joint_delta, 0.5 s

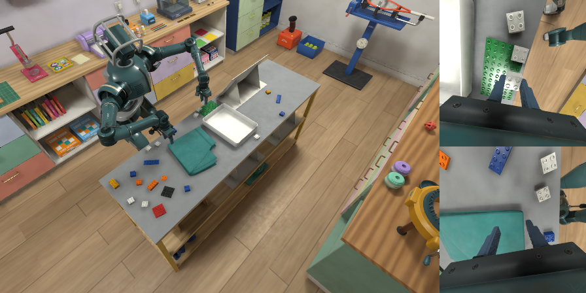R joints 101 64 -106 121 -89 81 -8, 387 -257 905, 2 1 -100, -90 43 -1, 54. L joints 97 42 -110 100 94 -74 -57, 465 187 863, -1 -1 -100, -91 41 0, 30. Torso joints 350. Base. Camera 978 -1088 2114, -18 58 -80, 95 30 1

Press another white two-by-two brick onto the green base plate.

L494506497494494504477492 B500500500
